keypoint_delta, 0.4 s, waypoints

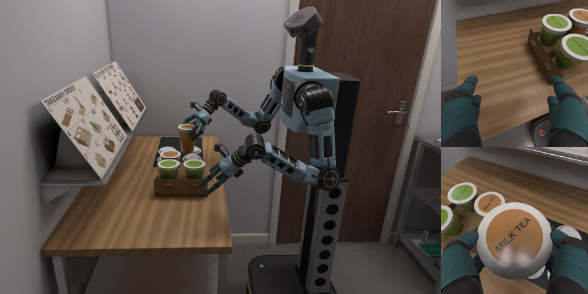R -141 531 1518, -62 71 -33, -48 -1 88, 77, tips 18 -46 131, 19 47 131, -19 42 132, -19 -41 132. L -25 567 1099, -68 71 20, 29 0 96, 112, tips 19 66 131, 19 -66 131, -19 -66 131, -19 66 131. Base. Camera 717, 1 37 93, 100 -2 0

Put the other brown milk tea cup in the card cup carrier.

R524509413551498482521499421t500519500i500469498m500475497r500524497 L500500500t500500500i500500500m500500499r500500499 B500500500
